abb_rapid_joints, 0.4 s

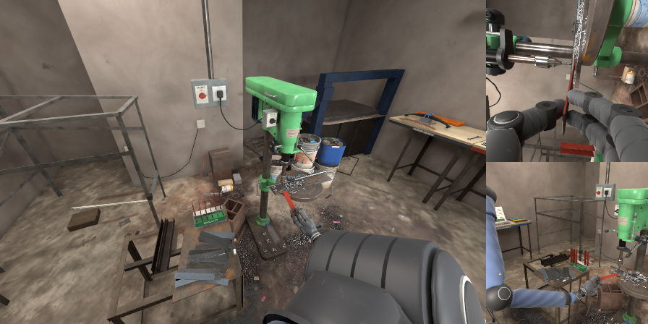R joints -35 30 23 84 18 22 -137, 459 -873 212, 92 -39 4, 2 -5 -100, 0, tips 0 -11 175, 15 9 177, -15 9 177. Torso joints 827. Base. Head -45 32. Camera 113 -73 1084, 60 -60 -53, -71 -71 0
MoveAbsJ [-35.1,30.0,22.8,84.2,18.3,22.5,-137.0], vmax, fine, tool0;
g_MoveTo 0.0;
Set_thumb [0.0,-10.6,175.0];
Set_index [15.2,9.1,177.3];
Set_middle [-15.2,8.6,177.1];
Set_torso [826.7];
Set_base [0.0,0.0,0.0];
Set_head [-45.1,32.0];

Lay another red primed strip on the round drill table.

MoveAbsJ [-34.7,30.7,22.2,82.5,17.6,23.9,-136.3], vmax, fine, tool0;
Set_thumb [0.0,12.5,162.8];
Set_index [15.2,-14.8,164.4];
Set_middle [-15.2,-13.0,165.5];
Set_head [-44.9,31.9];
